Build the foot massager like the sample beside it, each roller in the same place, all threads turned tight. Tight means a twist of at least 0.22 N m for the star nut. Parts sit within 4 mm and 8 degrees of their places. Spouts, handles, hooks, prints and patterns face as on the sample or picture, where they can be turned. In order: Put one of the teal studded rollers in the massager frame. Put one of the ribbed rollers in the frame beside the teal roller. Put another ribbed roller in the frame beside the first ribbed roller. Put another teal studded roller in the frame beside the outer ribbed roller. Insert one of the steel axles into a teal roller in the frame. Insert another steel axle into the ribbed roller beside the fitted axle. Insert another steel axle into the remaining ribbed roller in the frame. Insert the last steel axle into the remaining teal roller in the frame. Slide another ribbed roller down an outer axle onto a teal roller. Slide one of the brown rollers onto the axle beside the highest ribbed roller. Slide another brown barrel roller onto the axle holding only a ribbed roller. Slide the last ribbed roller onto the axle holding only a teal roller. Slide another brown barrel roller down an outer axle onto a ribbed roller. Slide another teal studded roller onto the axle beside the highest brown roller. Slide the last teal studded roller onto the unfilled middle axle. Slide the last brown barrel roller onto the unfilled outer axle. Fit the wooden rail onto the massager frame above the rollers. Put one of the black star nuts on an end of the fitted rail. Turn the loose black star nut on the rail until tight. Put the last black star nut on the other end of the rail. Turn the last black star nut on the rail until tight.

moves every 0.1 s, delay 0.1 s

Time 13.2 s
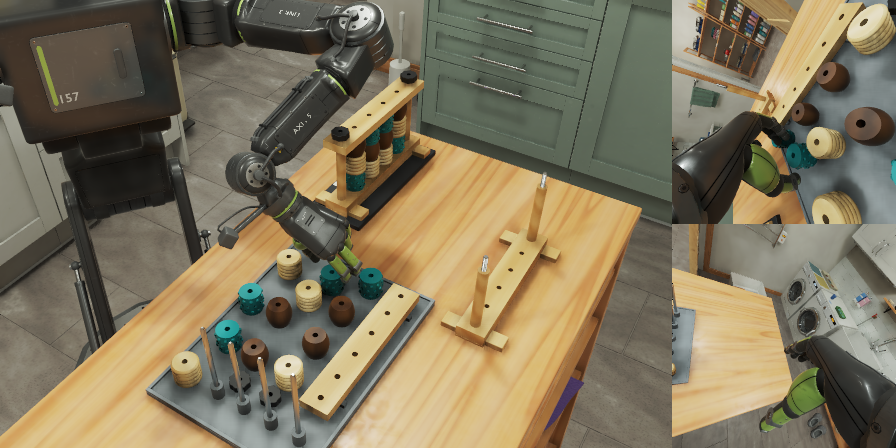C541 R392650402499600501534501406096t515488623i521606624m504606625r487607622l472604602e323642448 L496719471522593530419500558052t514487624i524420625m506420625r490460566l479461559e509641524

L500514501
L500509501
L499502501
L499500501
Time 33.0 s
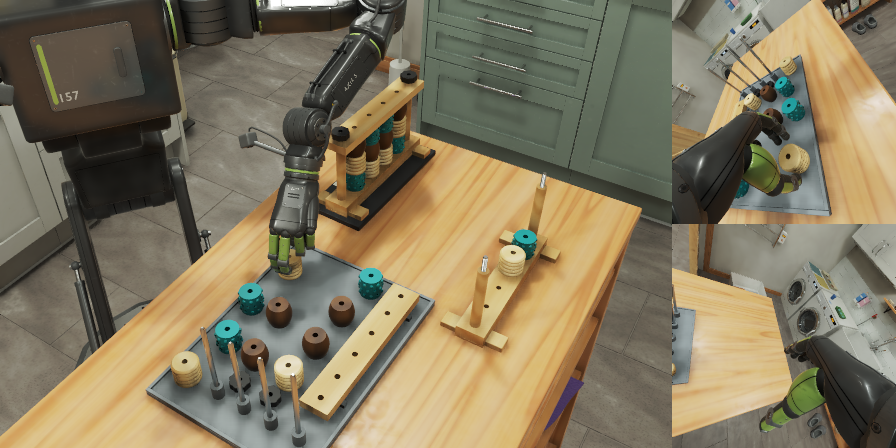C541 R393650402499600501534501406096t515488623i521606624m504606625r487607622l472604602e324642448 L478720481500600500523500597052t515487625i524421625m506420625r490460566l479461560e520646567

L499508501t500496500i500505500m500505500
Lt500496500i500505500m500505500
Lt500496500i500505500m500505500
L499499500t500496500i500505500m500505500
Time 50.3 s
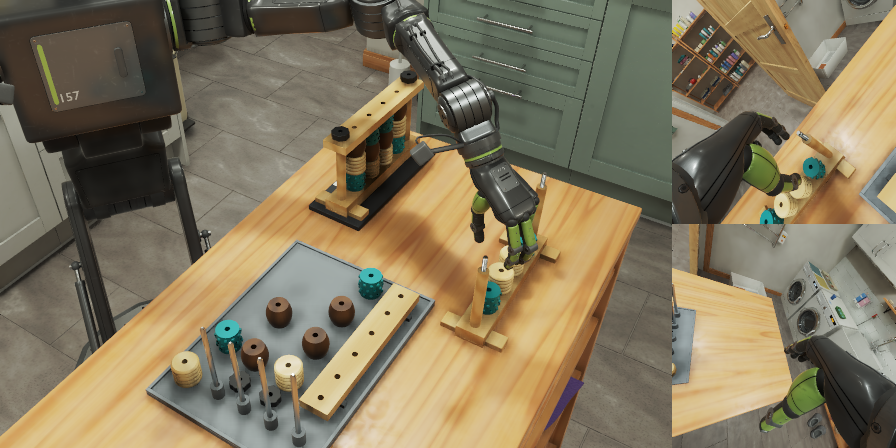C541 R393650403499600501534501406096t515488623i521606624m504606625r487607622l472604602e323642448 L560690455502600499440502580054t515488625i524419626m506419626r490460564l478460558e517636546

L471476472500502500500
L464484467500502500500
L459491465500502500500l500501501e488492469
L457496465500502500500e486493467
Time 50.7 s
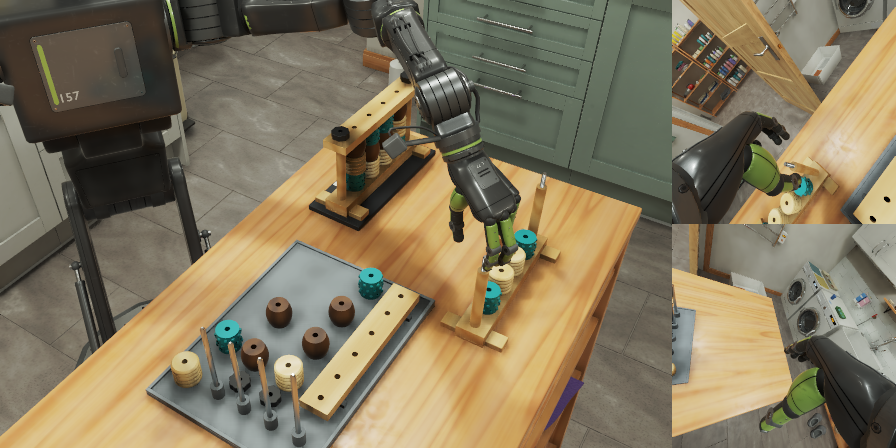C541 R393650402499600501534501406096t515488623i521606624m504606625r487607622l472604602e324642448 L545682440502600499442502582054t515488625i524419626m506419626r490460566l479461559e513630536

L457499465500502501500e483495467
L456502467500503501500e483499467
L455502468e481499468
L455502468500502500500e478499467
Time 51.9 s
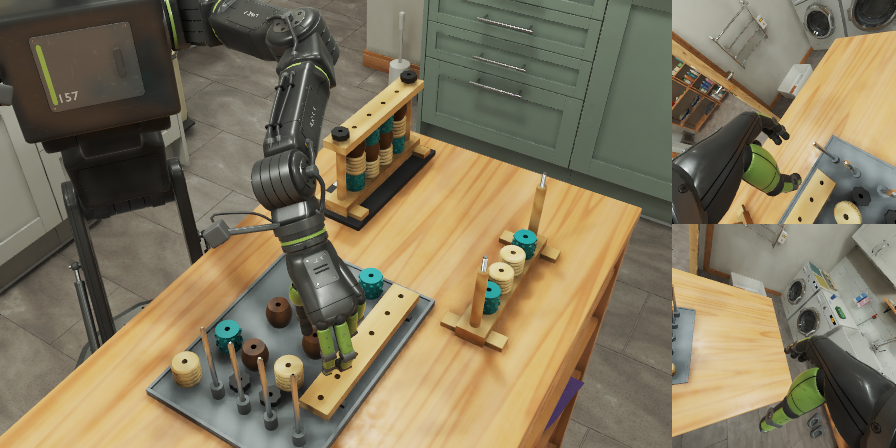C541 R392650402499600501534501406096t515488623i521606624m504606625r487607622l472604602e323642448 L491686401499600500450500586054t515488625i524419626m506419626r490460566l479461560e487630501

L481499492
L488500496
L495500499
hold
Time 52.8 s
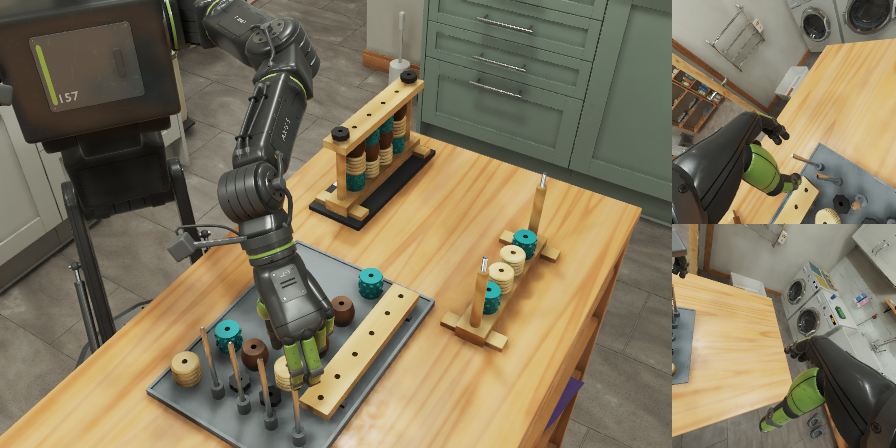C541 R392650402499600501534501406096t515488623i521606624m504606625r487607622l472604602e323642448 L484686397499600500450500587054t515488625i524419626m506419626r490460566l479461560e480631496

L500502502t500488500i500512500m500513500
L500505502t500488500i500511500
L501512502t500496499i500507499
L501517501m500501499
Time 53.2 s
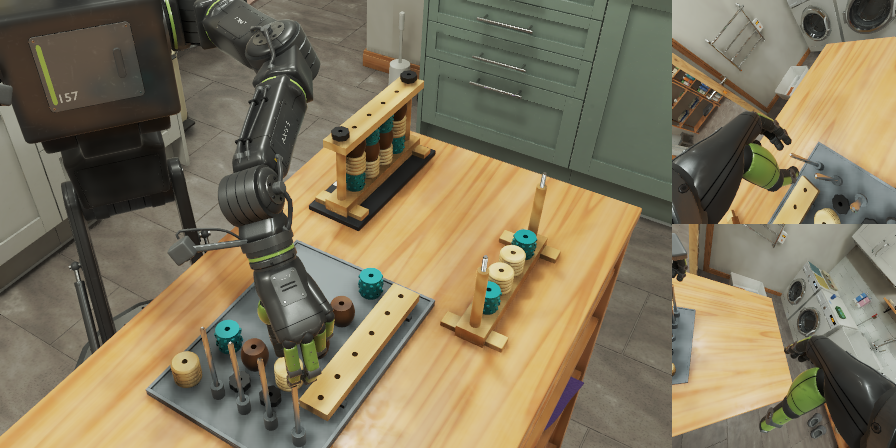C541 R392650402499600501534501406096t515488623i521606624m504606625r487607622l472604602e323642448 L484689397499600500450500587030t515476624i524431626m506431626r490460566l479461560e480633496

L501520502t500498499i500503499m500502499r500500499l500499499
L500519502t500497500i500500501m500500499r500500501
L500514502t500499500i500501500m500502500r500500499l500500499
L499508502t500499500r500500498l500500499
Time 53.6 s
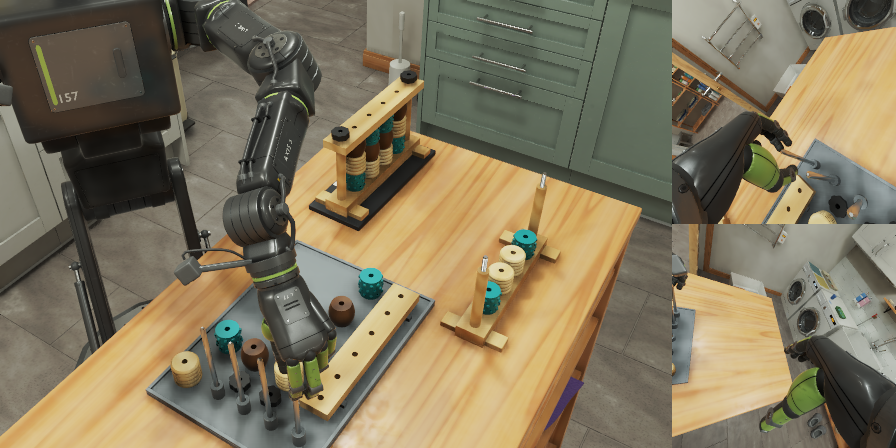C541 R392650402499600501534501406096t515488623i521606624m504606625r487607622l472604602e323642448 L484697397499600500450500587028t515475624i524432626m506432625r490460566l478461559e480637495

L500503502t500500501i500499500m500499501r500500501l500500501
Lr500500501
L500499502i500499500
hold
hold
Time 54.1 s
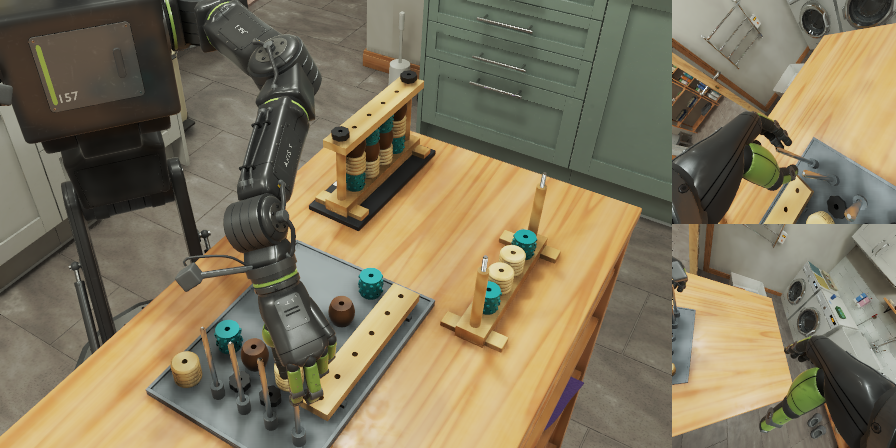C541 R392650402499600501534501406096t515488623i521606624m504606625r487607622l472604602e323642448 L484698397499600500450500587028t515475625i524432625m506432626r490460566l478461560e480638495

hold
hold
L501499503
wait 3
L500498502500499500500t500493499i500504500m500506499
hold
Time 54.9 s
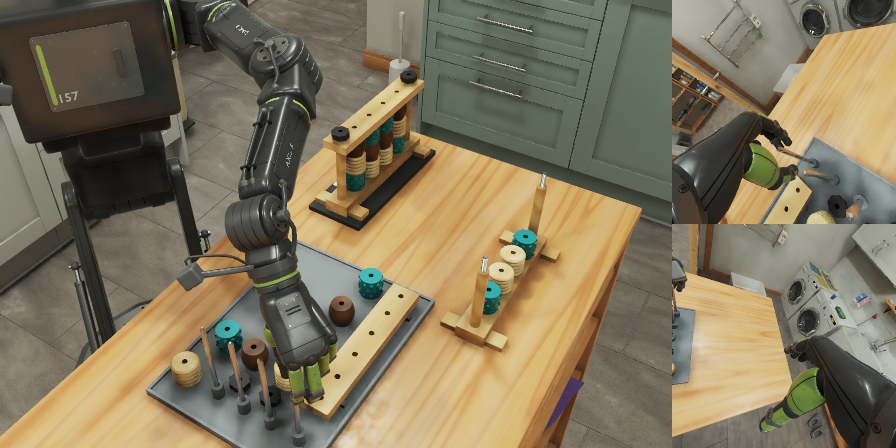C541 R392650402499600501534501406096t515488623i521606624m504606625r487607622l472604602e323642448 L485698397499600500450500587028t515475625i524432625m506432626r490460566l478461560e481638495

Lt500494500i500504500m500505500
Lt500497500i500505500m500504500
Lt500497500m500504500
Lt500496500i500505500m500505500
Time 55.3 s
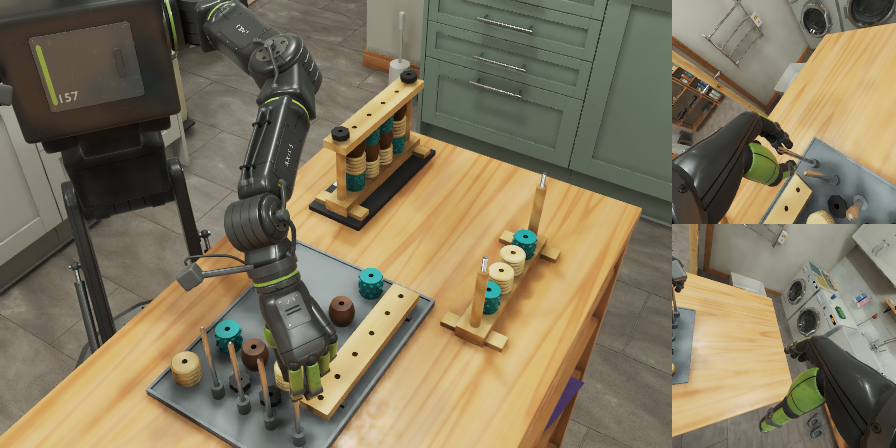C541 R392650402499600501534501406096t515488623i521606624m504606625r487607622l472604602e323642448 L485698397499600500449500586015t515468624i524438625m506439625r490460566l478461560e480638495

Li500505500m500505500
Lt499496500i500505500m500505500
Lt499496500i500505500m500505500
Lt500496500i500505500m500505500
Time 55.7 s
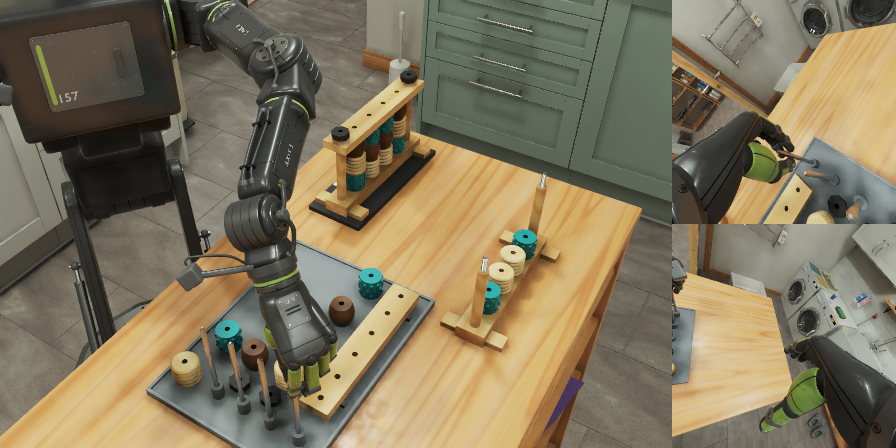C541 R392650402499600501534501406096t515488623i521606624m504606625r487607622l472604602e323642448 L485698397499600500449500586004t515464624i524444625m506445625r490460566l478461560e480638495

Lt500495500i500505500
Lt500498499i499501499m500500499
Lt500497499i499501499m500500499r500500498l501500498
Lt501495499i499503499m500503499
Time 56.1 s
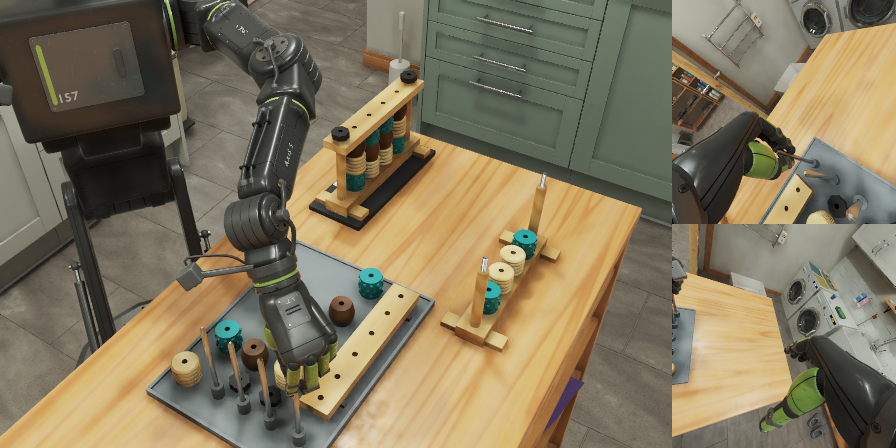C541 R392650402499600501534501406096t515488623i521606624m504606625r487607622l472604602e323642448 L485698397499600500449500586000t515461625i524446626m506447625r490460566l478461560e480638495

Lr500500497l500500497
Lr500499498l500500498
L499495502
L500489502
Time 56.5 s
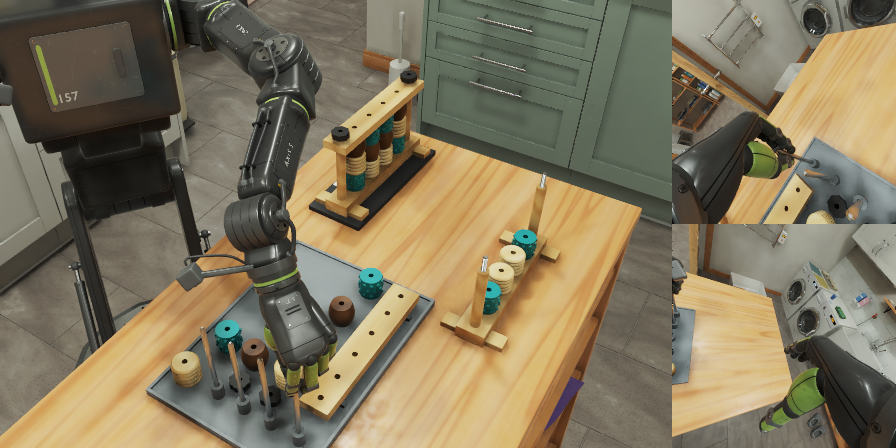C541 R392650402499600501534501406096t515488623i521606624m504606625r487607622l472604602e323642448 L485698397499600500449500586000t515460625i524447626m506449625r490459563l479461557e480638495

L500480502
L501474503e497487501
L505471507
L512470513
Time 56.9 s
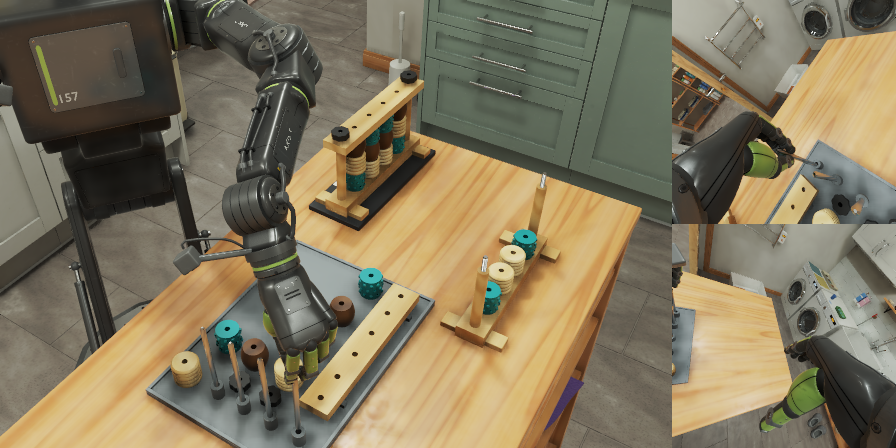C541 R392650402499600501534501406096t515488623i521606624m504606625r487607622l472604602e323642448 L485690398499600500449500586000t515460625i524447626m506450625r490459562l479461557e481634496

L522471523
L531473531
L536476535500500500500
L538479537e529486534
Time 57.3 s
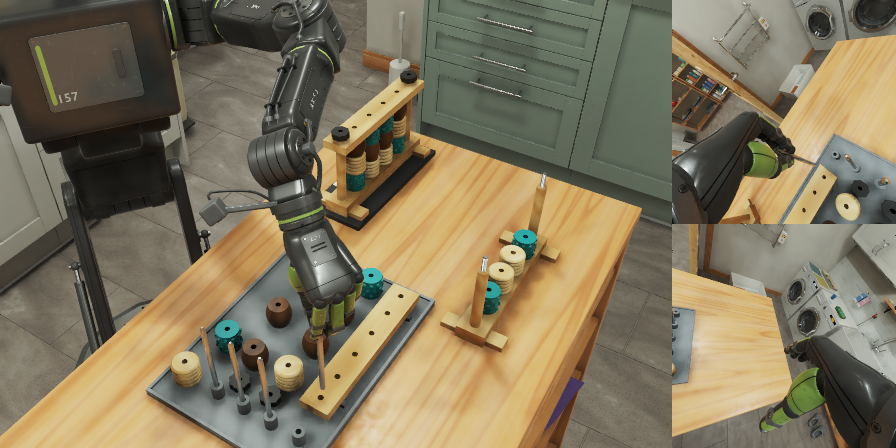C541 R392650402499600501535501406096t515488623i521606624m504606625r487607622l472604602e323642448 L497677410500600499449500586000t515460625i524447626m506450625r490459562l479461557e493625508

L538482538499500499500
L538483538
L539485538
L539486538500499500500
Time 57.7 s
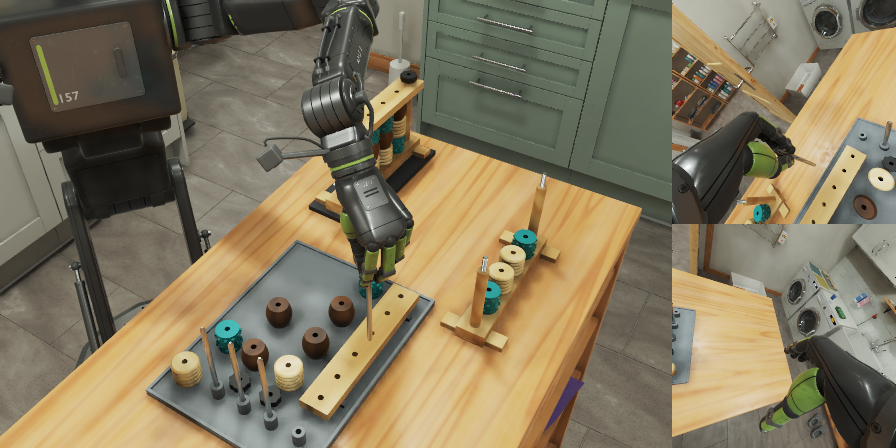C541 R392650403499600501534501406096t515488623i521606624m504606625r487607622l472604602e323642448 L514670426501600498449502586000t515460625i524447626m506450625r490459562l479461557e505621525

L539489538e518501534
L539490538e515501533
L539491538
L539492539500499499500
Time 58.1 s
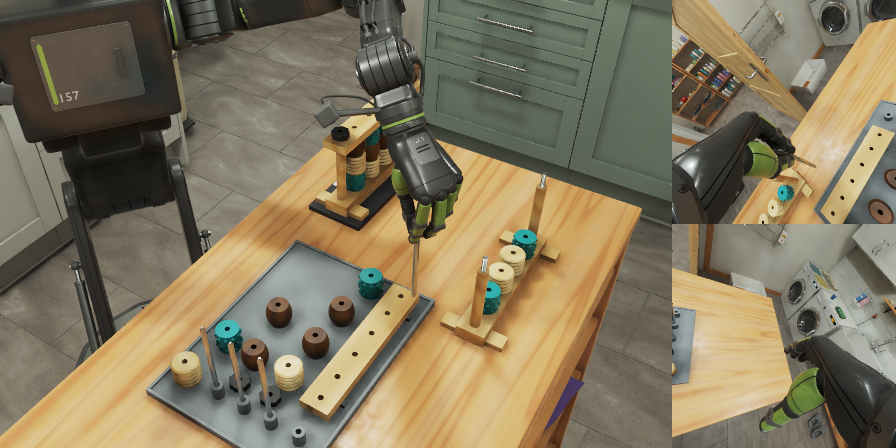C541 R393650403499600501534501406096t515488623i521606624m504606625r487607622l472604602e323642448 L531666442501600498449502586000t515460625i524447626m506450625r490459562l479461557e513623541

L539493539
L539494538
L539496538499500500500
L539497539e505508527
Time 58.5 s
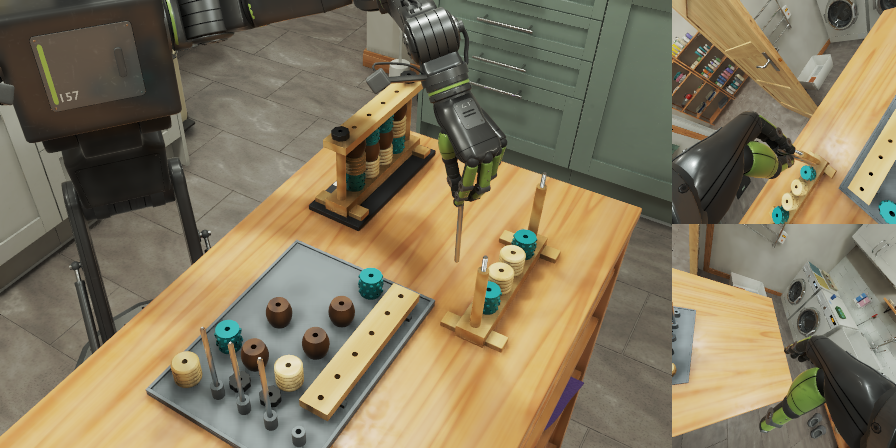C541 R393650403499600501534501406096t515488623i521606624m504606625r487607622l472604602e323642448 L548665458501600497448503585000t515460625i524447626m506450625r490459562l479461557e517628554

L539499539500499499500
L538500538500499499500
L537503537
L536506535
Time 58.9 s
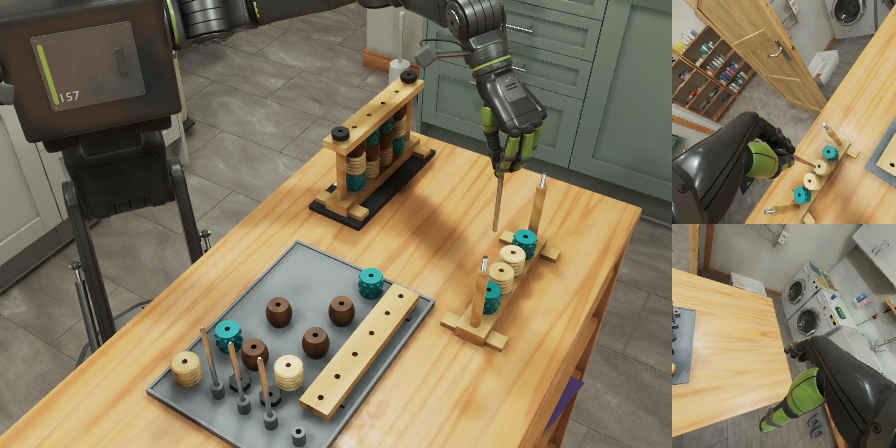C541 R393650403499600501534501406096t515488623i521606624m504606625r487607622l472604602e323642448 L563665473502600496447504585000t515460625i524447626m506450625r490459562l479461557e518631562

L532509532
L527512527499499499500
L521513521
L514513516
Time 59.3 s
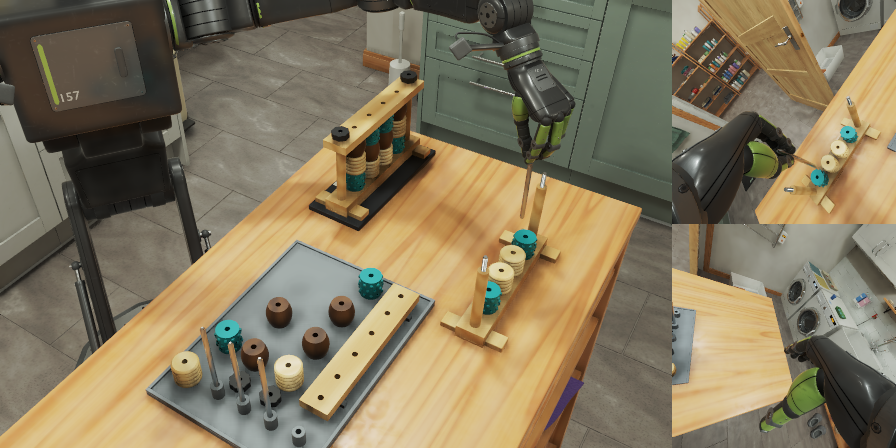C541 R393650403499600501534501406096t515488623i521606624m504606625r487607622l472604602e323642448 L577670485503600496447505584000t515460625i524447626m506450625r490459562l479461557e519635568

L508511510
L504510506
L501507503
L499505502
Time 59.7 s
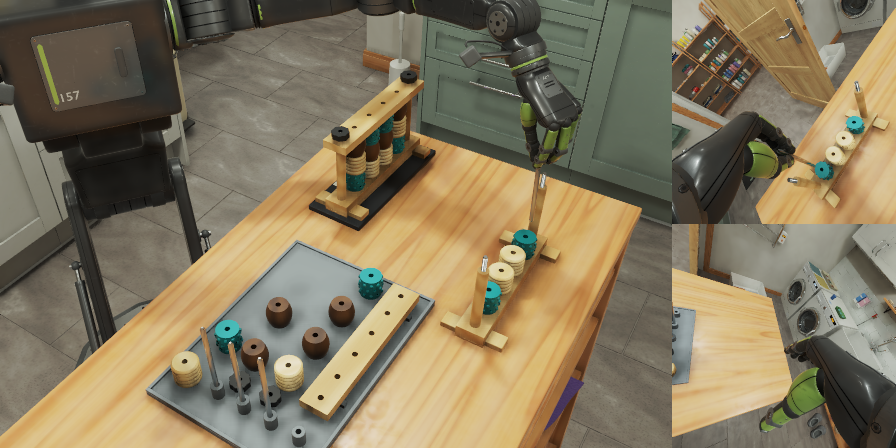C541 R393650403499600501534501406096t515488623i521606624m504606625r487607622l472604602e323642448 L581676489503600496447505584000t515460625i524447626m506450625r490459562l479461557e519637570

L498502501
L498501501
hold
hold
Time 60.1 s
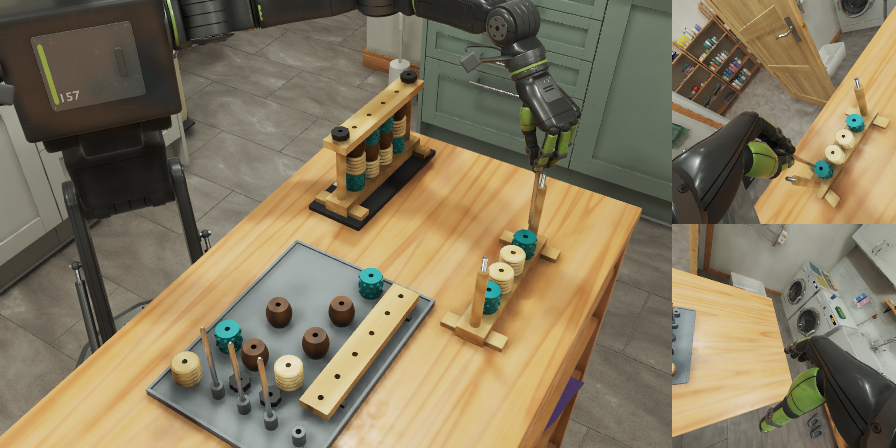C541 R393650403499600501534501406096t515488623i521606624m504606625r487607622l472604602e323642448 L581678489503600496446505584000t515460625i524447626m506450625r490459562l479461557e519638570

hold
hold
L498498500
L497497499
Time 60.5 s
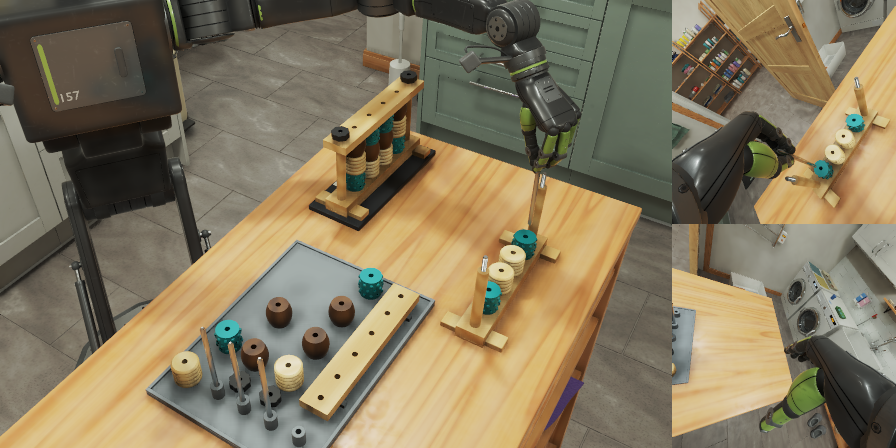C541 R393650403499600501534501406096t515488623i521606624m504606625r487607622l472604602e323642448 L581678489503600496447505584000t515460625i524447626m506450625r490459562l479461557e519638570

hold
hold
L498498501
hold
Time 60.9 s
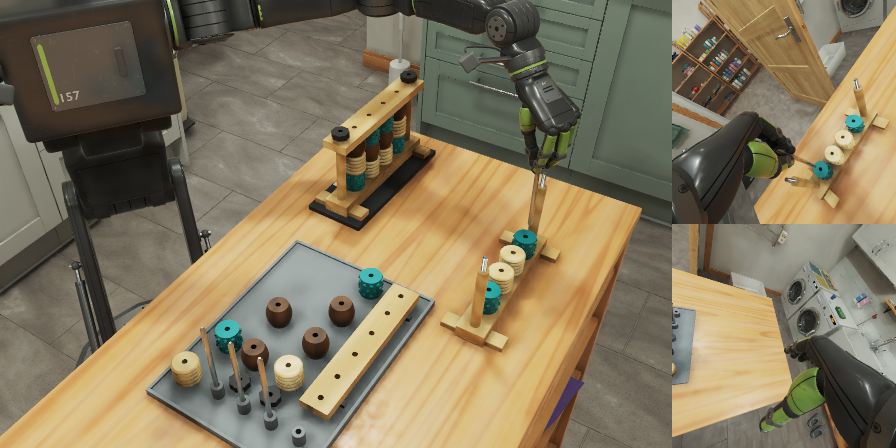C541 R393650403499600501534501406096t515488623i521606624m504606625r487607622l472604602e323642448 L580677489503600496447505584000t515460625i524447626m506450625r490459562l479461557e519638570

hold
L498500501
L498502501
L497505502
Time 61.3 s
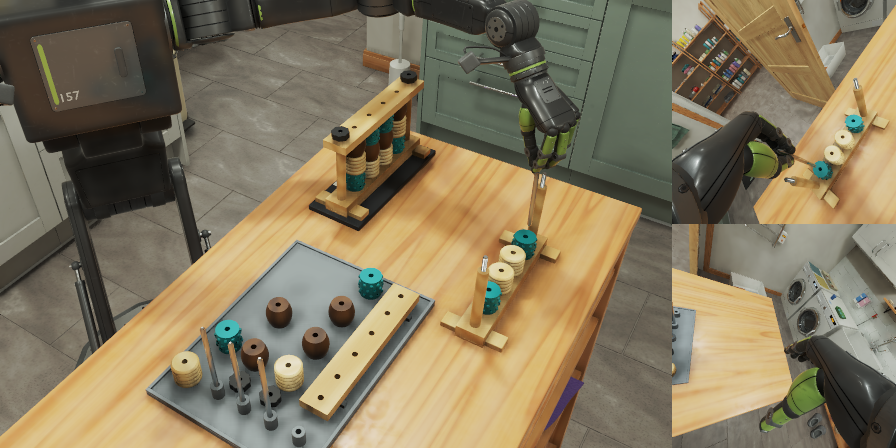C541 R393650403499600501534501406096t515488623i521606624m504606625r487607622l472604602e323642448 L580678489503600496447505584000t515460625i524447626m506450625r490459562l479461557e519638570

L497507502
L498508502
L498508501
L498507501
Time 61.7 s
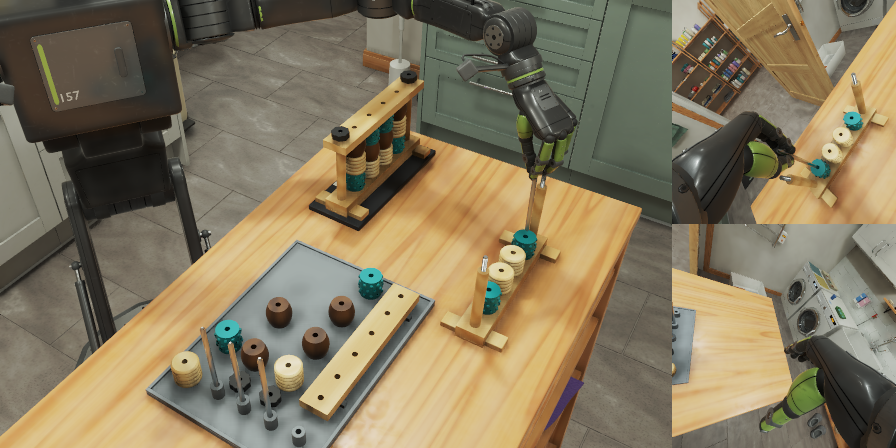C541 R393650403499600501534501406096t515488623i521606624m504606625r487607622l472604602e323642448 L580682489503600496447505584000t515460625i524447626m506450625r490459562l479461557e519639571

L498507501e501498497
L498507501
L498506500
L499506501
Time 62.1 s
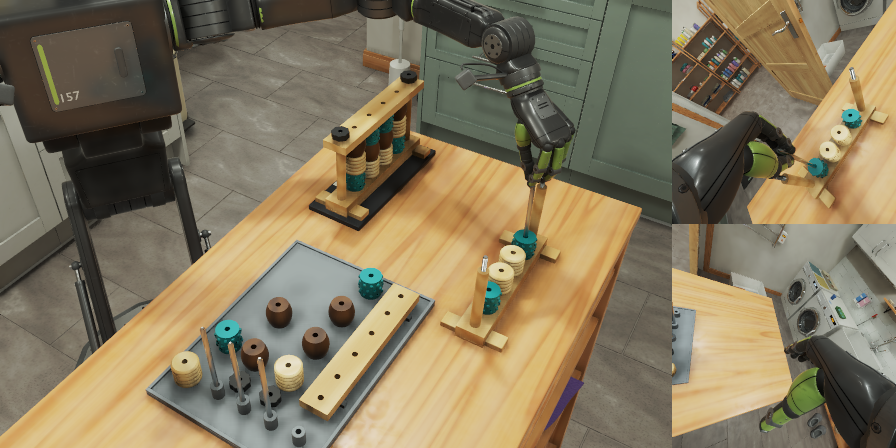C541 R393650403499600501534501406096t515488623i521606624m504606625r487607622l472604602e323642448 L580685489503600496447505584000t515460625i524447626m506450625r490459562l479461557e519639571

L499503501
L498500501
hold
hold
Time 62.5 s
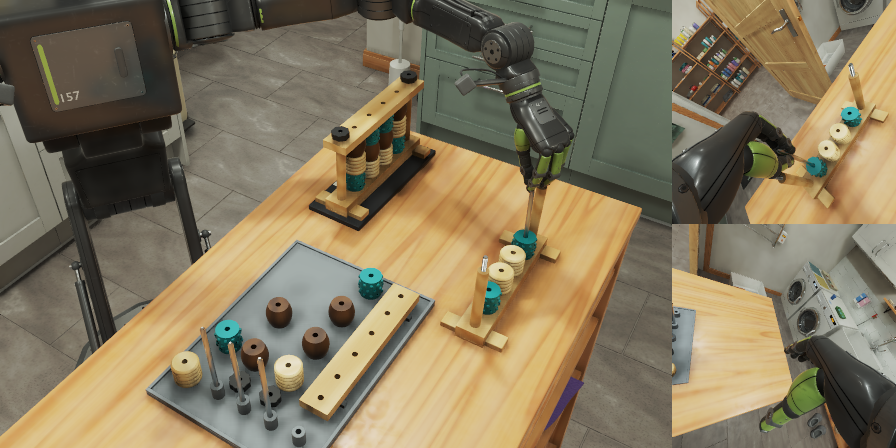C541 R393650403499600501534501406096t515488623i521606624m504606625r487607622l472604602e323642448 L580687489503600496447505584000t515460625i524447626m506450625r490459562l479461557e519640571

hold
L499501500500500501500
L499505500
L499510500501501502500
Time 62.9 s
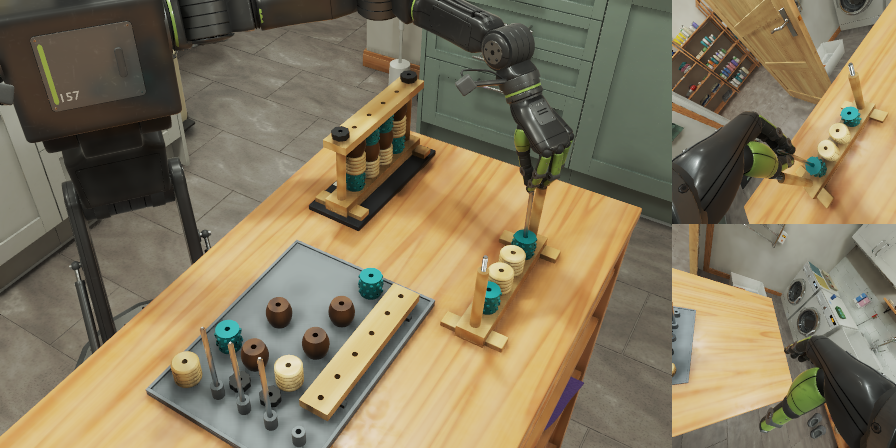C541 R393650403499600501534501406096t515488623i521606624m504606625r487607622l472604602e323642448 L580688489502600496446505584000t515460625i524447626m506450625r490459562l479461557e519640571

L500514500501501502500
L499514499
L498511500
L498510501500500500500
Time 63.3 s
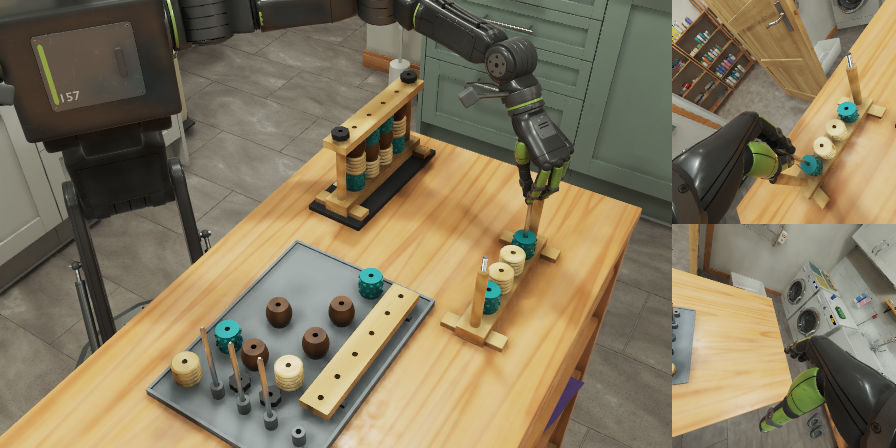C541 R393650402499600501534501406096t515488623i521606624m504606625r487607622l472604602e323642448 L580695489500600497447503585000t515460625i524447626m506450625r490459562l479461557e519641569

L499510501
L499508501
L499505501
L499502501
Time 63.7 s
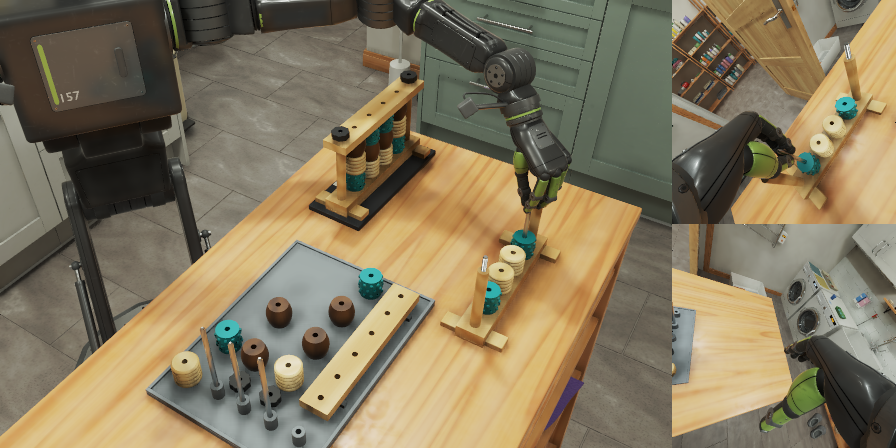C541 R393650403499600501534501406096t515488623i521606624m504606625r487607622l472604602e323642448 L580699489500600497447503585000t515460625i524447626m506450625r490459562l479461557e519642568

hold
hold
L498499501500499500500
Lt500501499i499499499m500496500
L498498501t500509500i501491500m501489501r500500502l500500502
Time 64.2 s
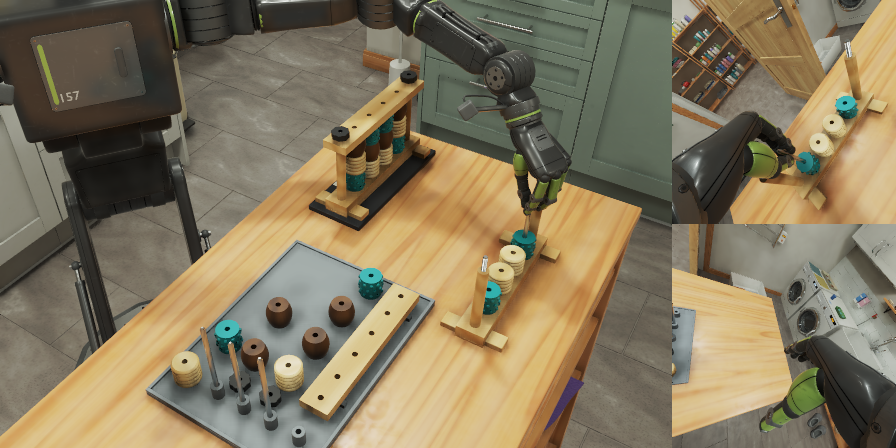C541 R393650403499600501534501406096t515488623i521606624m504606625r487607622l472604602e323642448 L580700489500600497446503584000t515460625i524447626m506450625r490459562l479461557e519642568

L499497501t500514500i500488500m500483501r500501503
L499493500500501500500t500513500i501488499m500484500
L498489500i500491499m500488500r500500502l500500501
L498481501i499496500m500497500l500500501
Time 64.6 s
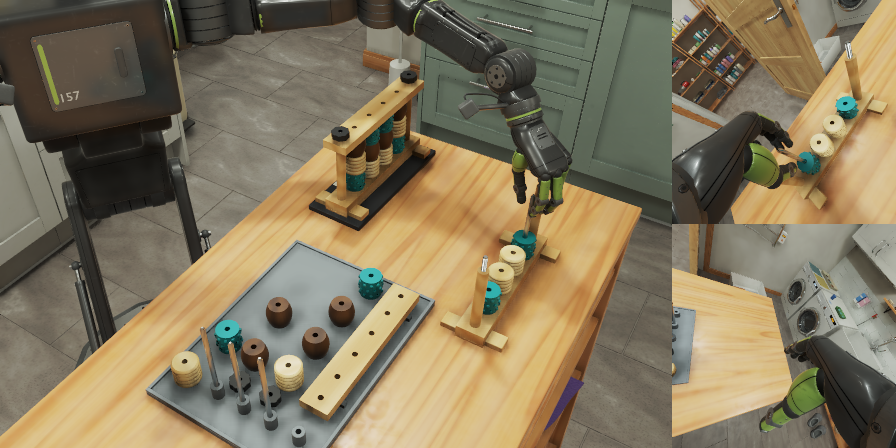C541 R393650403499600501534501406096t515488623i521606624m504606625r487607622l472604602e323642448 L581698489500600497447502585025t515473624i525434625m506432625r491460565l479461558e519642568

L497475500
L492472496i499501500m500502500
L485473490
L475475481e499489496
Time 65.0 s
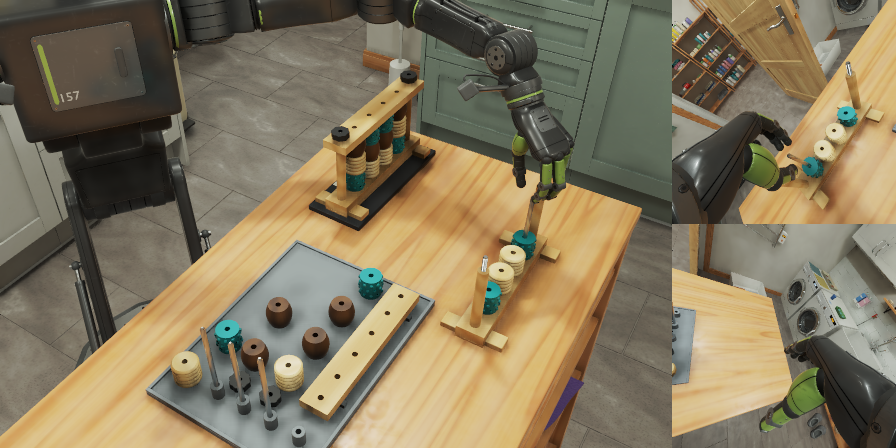C541 R393650403499600501534501406096t515488623i521606624m504606625r487607622l472604602e323642448 L579689487500600497447503585028t515475624i524431625m506431625r491460566l478461559e519640569

L467479474501500500500
L461483470501501500500
L458487468
L457490467500501500500
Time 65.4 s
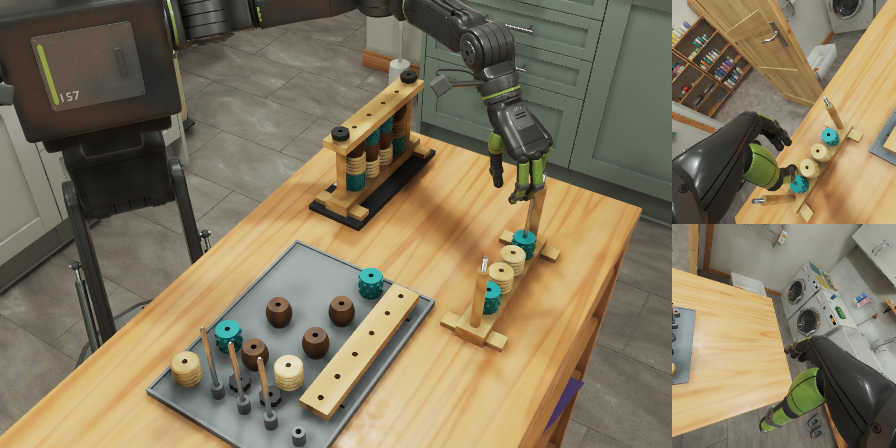C541 R393650402499600501534501406096t515488623i521606624m504606625r487607622l472604602e323642448 L563680474500600498448502585028t515475624i524432625m506431625r491459566l478461559e519636565

L456492467500501500500e498488480
L456495467501502500500e497488476
L456495467e496488473
L456497467e494487472
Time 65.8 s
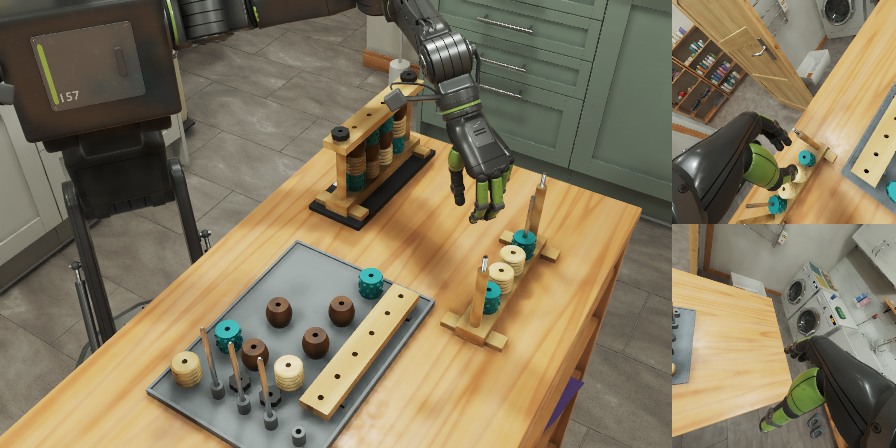C541 R393650403499600501535501406096t515488623i521606624m504606625r487607622l472604602e324642448 L545678459500600499449501586028t515475624i524432625m506431625r491459566l478461559e518631556

L456497467500501499500
L456499468500502499500
L456500468
L456500468500501500500
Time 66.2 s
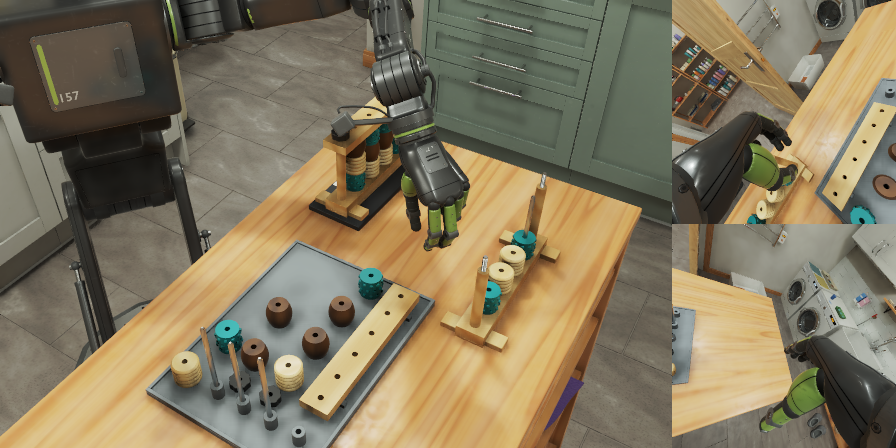C541 R393650402499600501534501406096t515488623i521606624m504606625r487607622l472604602e324642448 L529678446501600499451501587028t515475624i524432625m506431625r491459566l478461559e516627547

L456501468501501500500e484490463
L456501468e481490462
L456501469500501500500e480494462
L455503469500502500500e478497462
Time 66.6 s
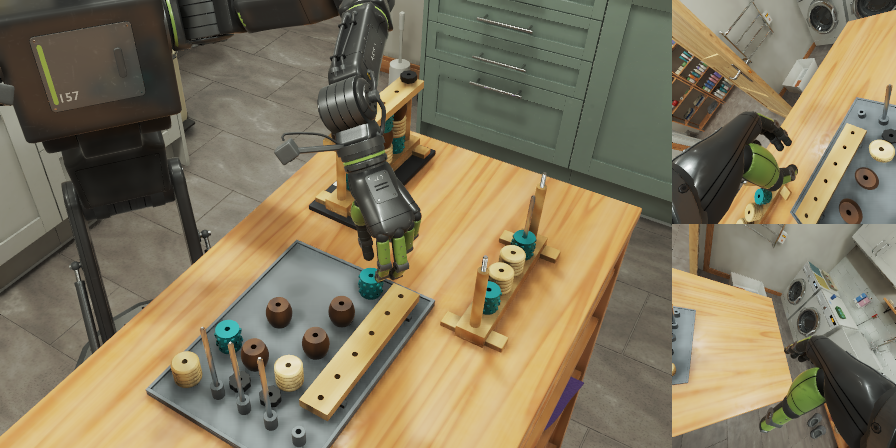C541 R393650402499600501534501406096t515488623i521606624m504606625r487607622l472604602e324642448 L511679432500600500452500588028t515475624i524432625m506431625r491459566l478461559e510623532

L456503469500502499500
L456505470
L456506470500501500500
L457506472
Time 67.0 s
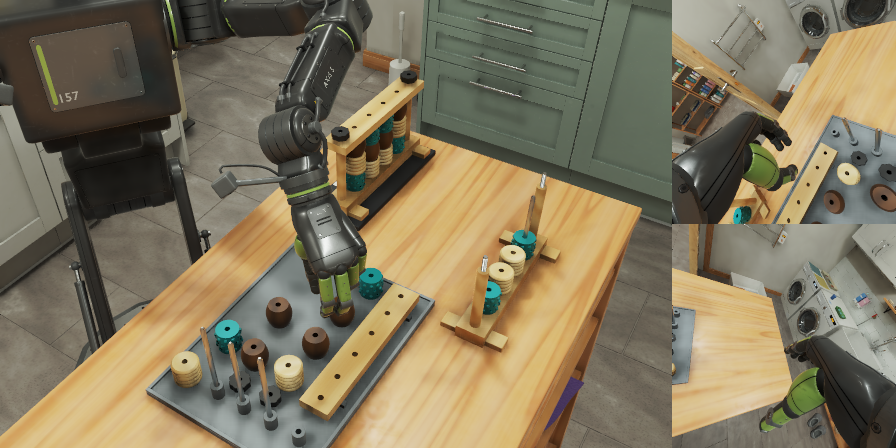C541 R392650402499600501534501406096t515488623i521606624m504606625r487607622l472604602e323642448 L492681418501600501454500589028t515475624i524432625m506431625r491459566l478461559e500622516

L460506475500501500500e469505468
L467506479e471504474
L474505484
L483504491
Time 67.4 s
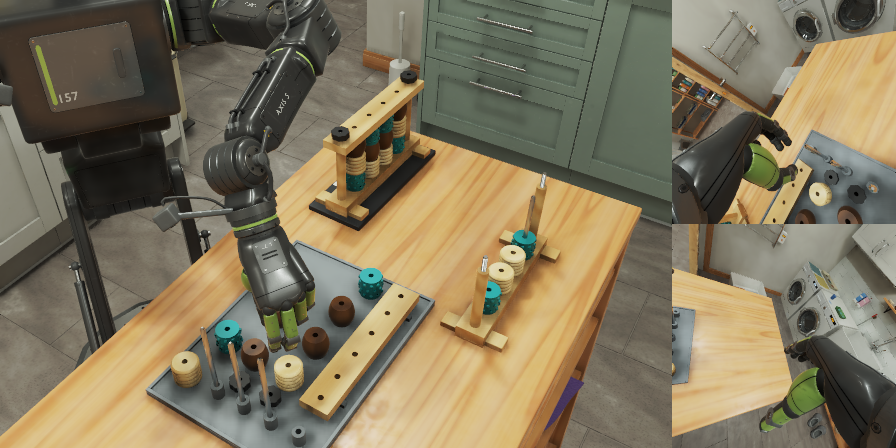C541 R392650402499600501534501406096t515488623i521606624m504606625r487607622l472604602e323642448 L477684407501600501455499589028t515475624i524432625m506431625r491459566l478461559e488624503

L490502495
hold
L499500501
hold
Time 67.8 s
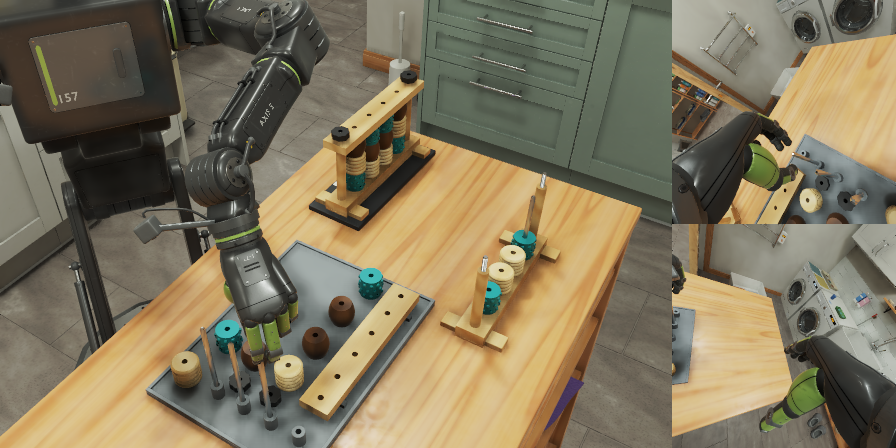C541 R392650402499600501534501406096t515488623i521606624m504606625r487607622l472604602e323642448 L473686405501600501455499589028t515475624i524432625m506431625r491459566l478461559e483626500

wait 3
L501499502
L502499502
L502499502
L501499502
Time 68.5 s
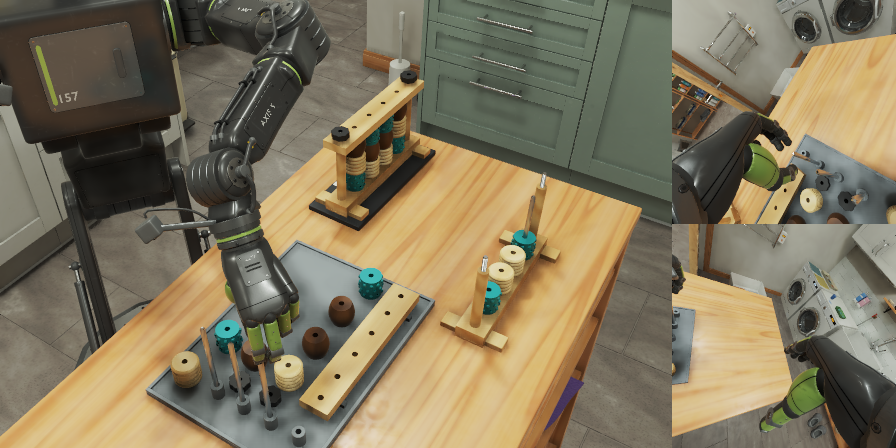C541 R392650402499600501534501406096t515488623i521606624m504606625r487607622l472604602e323642448 L473686405501600501455499589028t515475624i524432625m506431625r491459566l478461559e484626500

hold
hold
L500502501
L499505500
L499512499499500500500
